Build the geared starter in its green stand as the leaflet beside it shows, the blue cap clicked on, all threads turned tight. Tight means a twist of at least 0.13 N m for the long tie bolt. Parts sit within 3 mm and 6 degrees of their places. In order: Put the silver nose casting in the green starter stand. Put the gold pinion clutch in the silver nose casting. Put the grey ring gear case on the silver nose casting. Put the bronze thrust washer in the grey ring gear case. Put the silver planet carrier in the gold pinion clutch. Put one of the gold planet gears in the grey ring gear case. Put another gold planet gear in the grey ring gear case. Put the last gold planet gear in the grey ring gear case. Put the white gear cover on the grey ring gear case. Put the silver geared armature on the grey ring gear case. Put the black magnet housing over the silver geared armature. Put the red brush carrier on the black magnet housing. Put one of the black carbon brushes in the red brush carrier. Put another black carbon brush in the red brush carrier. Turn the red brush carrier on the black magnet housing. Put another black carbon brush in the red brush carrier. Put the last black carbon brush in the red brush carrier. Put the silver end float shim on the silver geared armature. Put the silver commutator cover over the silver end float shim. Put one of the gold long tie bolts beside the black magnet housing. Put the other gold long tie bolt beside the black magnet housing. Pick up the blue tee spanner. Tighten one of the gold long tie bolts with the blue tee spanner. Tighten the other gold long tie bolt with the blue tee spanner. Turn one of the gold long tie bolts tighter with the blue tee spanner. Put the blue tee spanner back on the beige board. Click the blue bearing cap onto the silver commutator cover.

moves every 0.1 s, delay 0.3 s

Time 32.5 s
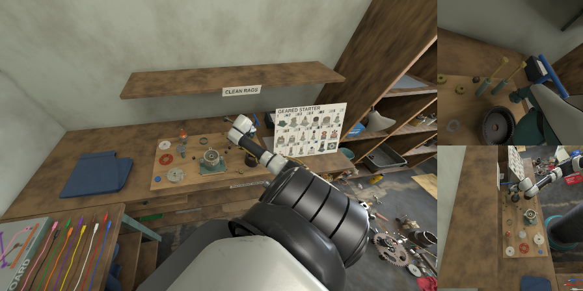C549 R538660406500600500553500585096t515491624i524603625m507603626r490540566l479539560e564612312 E456549

hold
hold
R499508498
R499516496
R500519496
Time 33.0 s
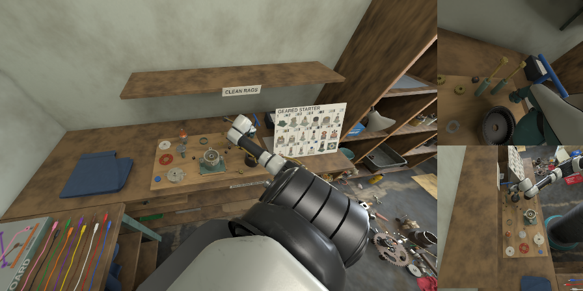C549 R538660406500600500554500584096t515491624i524603625m507603626r490540566l479539560e563612312 E456549

R500513498
R499507499
hold
hold
hold
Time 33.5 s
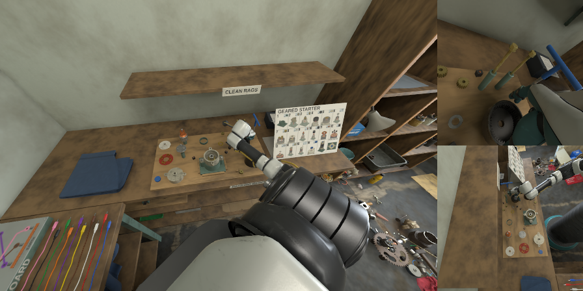C549 R538668405500600500554500584096t515491624i524603625m507603626r490540566l479539560e560615310 E456549

hold
R500498499
R501497499
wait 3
Rt500507501i499496501m500496500
hold
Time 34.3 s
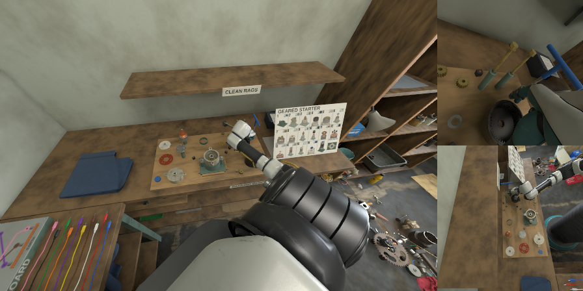C549 R538668405500600500554500584095t515492624i524602626m507602626r490540566l479539560e560615310 E456549

Ri500496500m500496500
Rt500503500i500497500m500496500
Rt500503499i500498499m500496499
Ri500497500m500496500
Rt500504500i500497500m500495500
Rt500500501i500496500m500495500
Rt500499500m499500500
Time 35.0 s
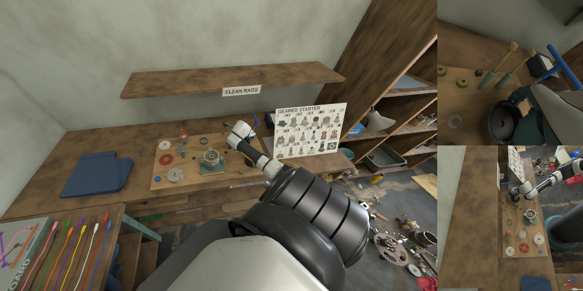C549 R538668405500600500554500584082t515500624i523596626m507596625r490540566l479539560e560615310 E456549

Ri500500499
Rt500512501i500498501m500495500r500500499l500501499
R499498499t501523500i500491501m500489499r500500497l500500497
Rt501532498i499486501m500485498l501500497
Rt501529498r500500497l501500497
R497492497t501530497i499486500m500484498r500500497l501501497
R492480493500499500500r500500497
R483470486500498500500i499485500r500500497l500500498
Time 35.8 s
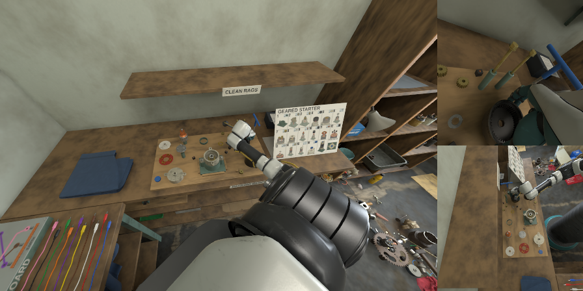C549 R538668405500600500554500584075t515503625i524592626m506593625r490540563l479539557e560615310 E456549

R472466478500497500500t501529498r500500497l500500498
R464467470500496500500
R461468467500495500500r499501498l500501498
R460470467500495500500
R460472467500495500500
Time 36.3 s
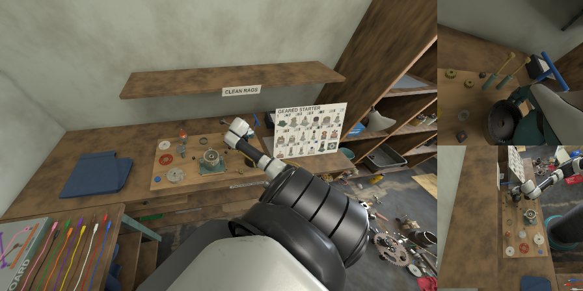C549 R532659400500600500552500585075t515503625i524592626m506593625r491540559l479540554e562615309 E456549

R459473467500495500500r500501499l500501499
R459473467500494500500
R457476467500493500500
R456479467500491500500t502530498i498486501m501484499r500502499
R460488471499491500500
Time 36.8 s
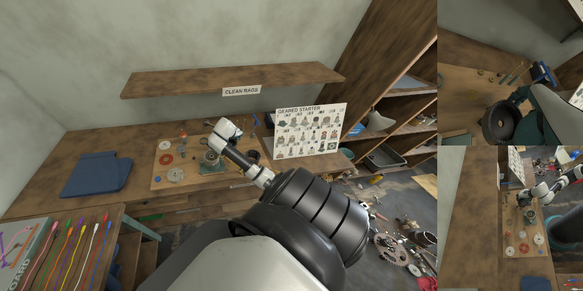C549 R511645382500600501544499590075t515503625i524592626m506592625r490541557l478541551e547626301 E456549

R467501477499492500500
R479508485500495500500
R490506492
hold
hold
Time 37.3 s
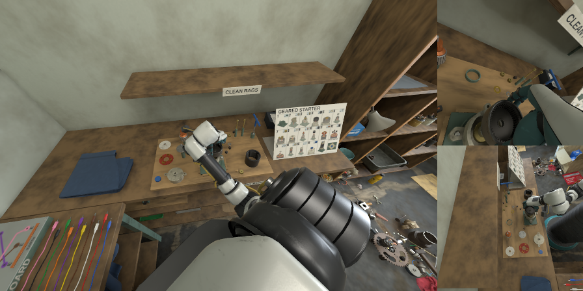C549 R494640369500600500532500595075t515502625i524592626m506592626r490543556l478542551e528632291 E456549

hold
R500497499
R500498500501500500500
R500500500
R500501499
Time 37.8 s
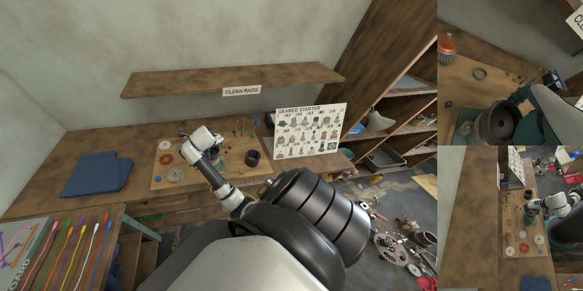C549 R491642368500600500530500595075t516502625i524592626m506592626r490543556l478542551e525633287 E456549

hold
hold
hold
R499497499
R499498499
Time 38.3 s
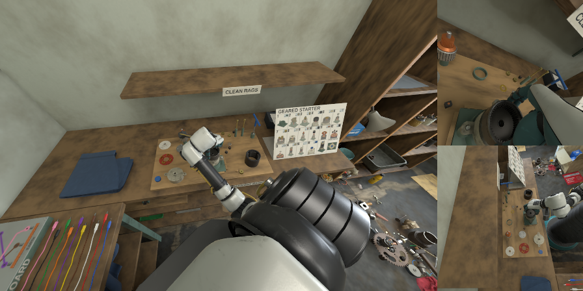C549 R491644368500600501530499595075t516502625i524592626m506592626r490543556l478542551e526633287 E456549

R499501499
R499503499
hold
R500501498
hold
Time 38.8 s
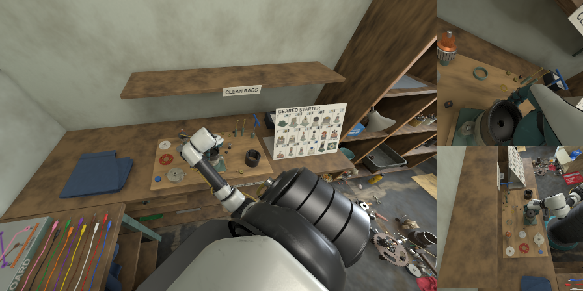C549 R491645368500600501530499595075t516502625i524592626m506592626r490543556l478542551e526633286 E456549

hold
R499498499
R499495499
R499495499499500501500
hold
hold
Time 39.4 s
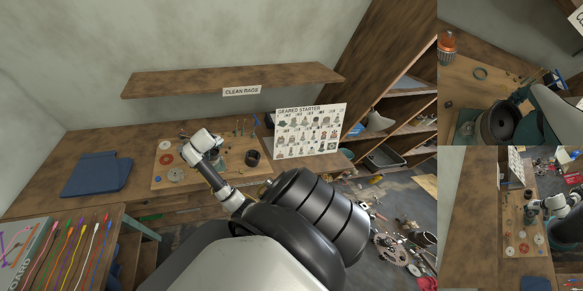C549 R491645368500600501530499595075t516502625i524592626m506592626r490543556l478542551e526633287 E456549

R500497498
R500498498
R500500499
R500501499
R500500499
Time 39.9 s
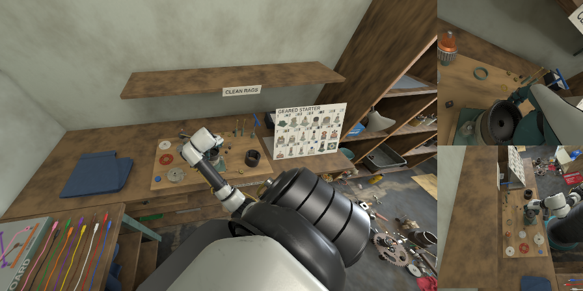C549 R491644368499600501530499595075t516502625i524592626m506592626r490543556l478542551e526633286 E456549

hold
hold
R499496499
R499495499
R500495499
R500495499501500500500
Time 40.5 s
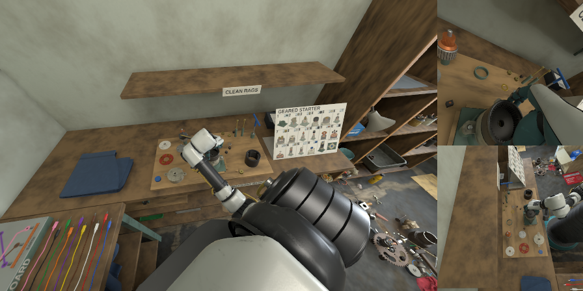C549 R491645368499600501530499595075t516502625i524592626m506592626r490543556l478542551e526633286 E456549

hold
R499497499
R500499499501500500500
R500500499
hold
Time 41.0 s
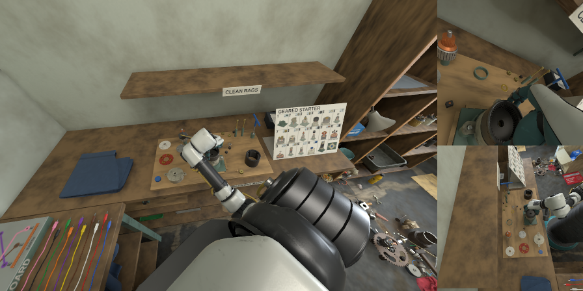C549 R491645368499600501530499595075t516502625i524592626m506592626r490543556l478542551e526633286 E456549

hold
R500496499
R500495499
R500495499501500499500
hold
R500496500
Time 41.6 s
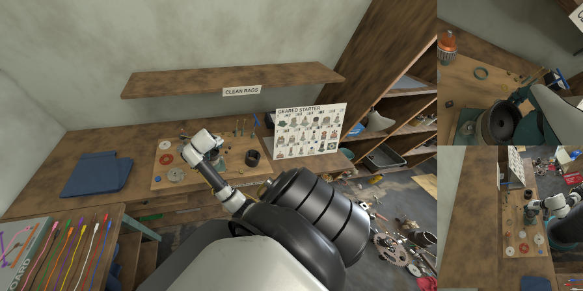C549 R491645368499600501530499595075t516502625i524592626m506592626r490543556l478542551e527633286 E456549

R500497500501500500500
R500498500i498487500
R500500499
hold
hold
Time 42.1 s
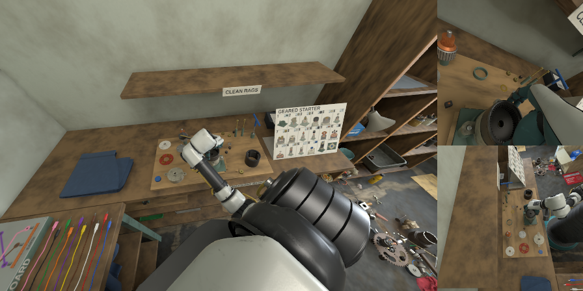C549 R491645368500600502530498595075t516502625i524591626m506591626r490543556l478542551e526633286 E456549

hold
R500497499
R500495499
R499495499
hold
hold
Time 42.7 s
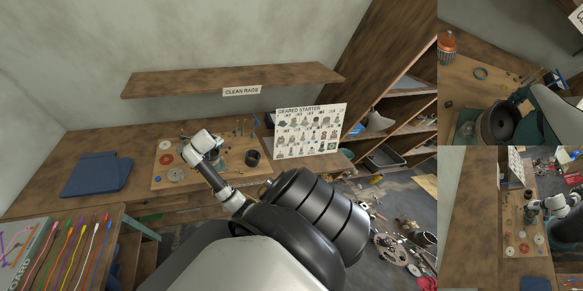C549 R491645368500600502530498595075t516502625i524591626m506591626r490543556l478542551e527633286 E456549

R499497499
R499498499t500531497i498488500m501486498
R499499499
R500499499
hold
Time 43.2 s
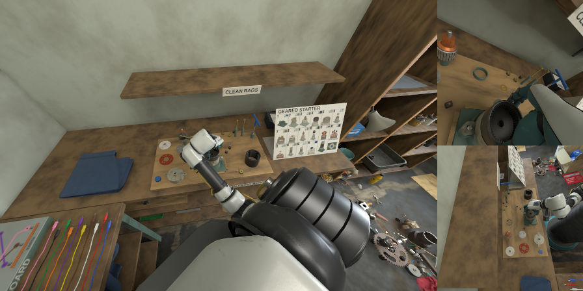C549 R491645368500600502530498595075t516502625i524591626m506591626r490543556l478542551e526633285 E456549

hold
hold
R500496499
R499495499
R499495500
hold
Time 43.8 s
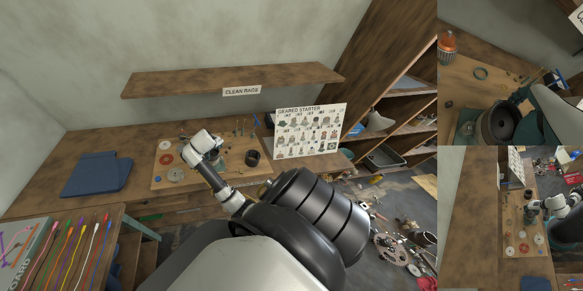C549 R491646368500600502530498595075t516502624i523592626m507592626r490543556l478542551e526633286 E456549

hold
hold
R500498500
R500499500
R500499499
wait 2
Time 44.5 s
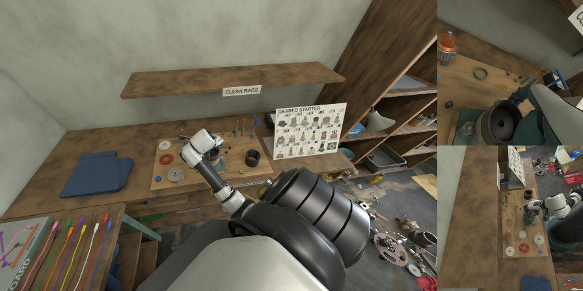C549 R491645368500600502530498595075t516502624i523592626m507592626r490543556l478542551e526633286 E456549

R500496500
R500495499
R500495499
hold
R500496499
R500497499
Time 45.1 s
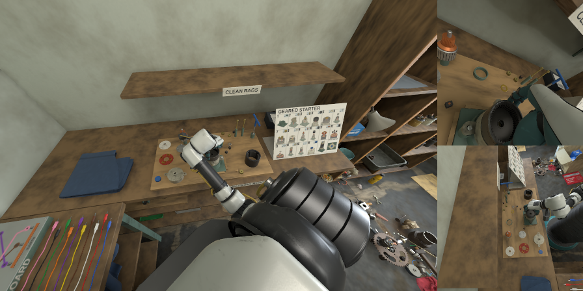C549 R491645368500600502530498595075t516502624i523592626m507592626r490543556l478542551e526633286 E456549

R500499499
R500500499
hold
Rt500531498i500488500m499485499
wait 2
R500500499t500523499i499491500m500489499
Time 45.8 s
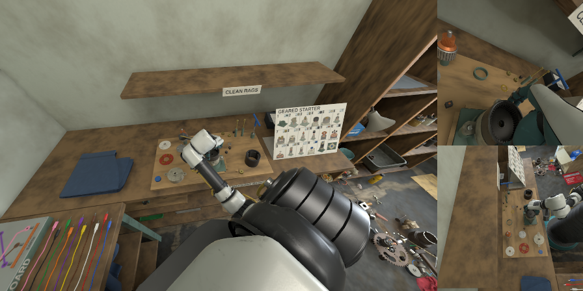C549 R491646368500600502530498595075t516502624i523592626m507592626r490543556l478542551e526633285 E456549

Rt500508501i499497501m500496500
Rt500499500i500501500m500501500
Rt500497500i500503500m500503500
Rt500496500i500505500m500505500
Rt500493500i499508500m500507500r500498504l500500503
Ri499504500m500505500l500499503
Rt500498500r500498507l501498506
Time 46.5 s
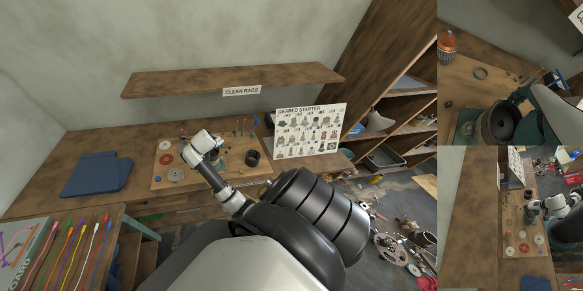C549 R491646368500600502530498595079t515499624i525594626m506594626r490543556l478542551e526633286 E456549

R499497499
R499491499r500500504l500500503
R499484499r500500502l500500502
R499480499r500500502
R499481499
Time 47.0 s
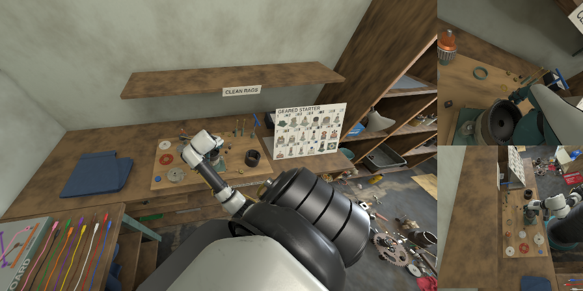C549 R491646368500600503530498595091t515494625i524599626m506600626r490540563l479539557e526633286 E456549

R500488499r500500501l500499501
R500494499
hold
hold
Rm500499499
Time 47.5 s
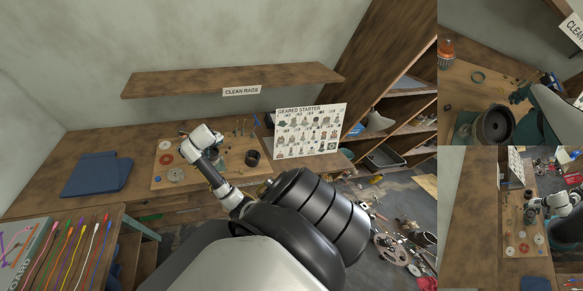C549 R491639368500600503530497595091t515494625i524600626m506600626r490540565l478539559e524633288 E456549

Rt500499499i498502499m499483497
Rt500496499i495504499m499458483
Rt500495499i493505498m500450461
Rt500495499i494504499m501466456
Rm501487469
Rm501497487
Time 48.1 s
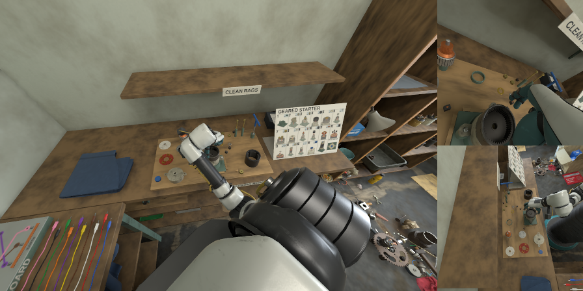C549 R491638368500600503530497595079t515491624i520603625m505567615r490540566l478539560e524633288 E456549

Rm500499496
hold
Rm500500499
hold
hold
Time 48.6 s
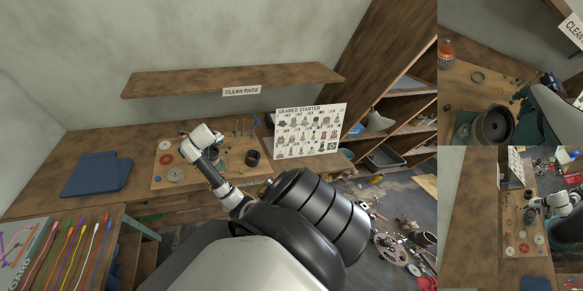C549 R491638368500600503530497595072t515488623i516606624m506544575r490540566l478539560e524633288 E456549

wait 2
R512498512500493500500t500505501i500496501
R524498525499486500500t499516502i499482502
R531499534499482500500t499516501
R527502537499481500500t500512500i500487500
R519508540499482500500t500510500i500489500
R511512543500484500500t500512500i500489500
R503517545500486500500t500512500i500488500
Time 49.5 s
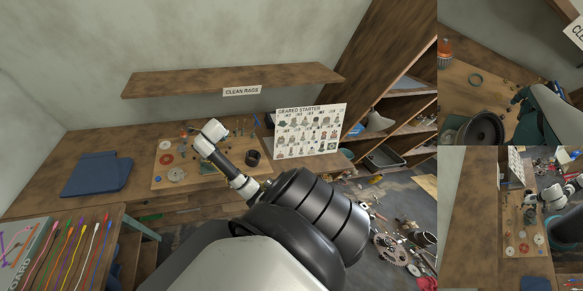C549 R499639377500600502515498599051t515501625i515590626m506544574r490540566l478539560e544628299 E456549

R498520545500487500500t500510500i500495500
R496525542500489500500t500498500
R496527535501491501500t500508499i501488498m500500499r500500499l501501499
R497529523501494501500t500503500i500498500m500500501r500500501l501500500
R498529512501496500500t501511498i501490498m500500499r500500499l500500499
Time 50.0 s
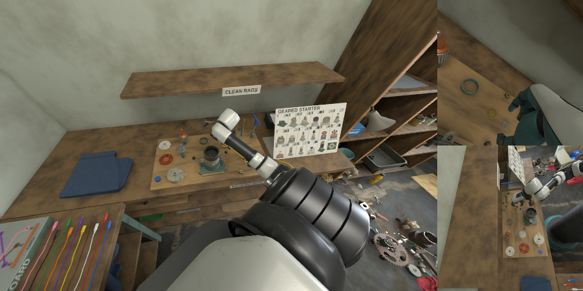C549 R504647400500600500486500599026t515519625i515575626m506544574r490540566l478539560e553616314 E456549

R498528503t500499500i499504501m500500501r500500501l500500501
R498525499
R499516498
Ri500502500
hold
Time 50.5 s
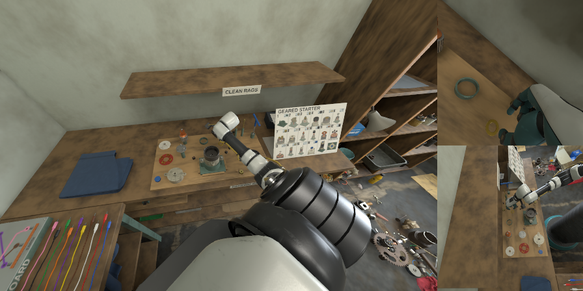C549 R503660409500600500478500598015t515525624i516567625m506543574r490540565l479539559e546618314 E456549

hold
hold
R499508498
R500518497
R500521496
R500514498
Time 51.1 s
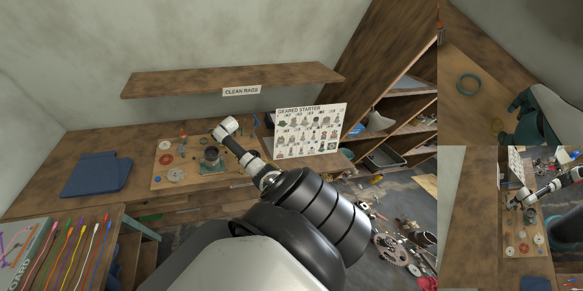C549 R503665409500600500478500598022t515521624i515573626m506543575r490540566l479539560e545619313 E456549

R500507499
hold
hold
hold
Rt500505500i500495500
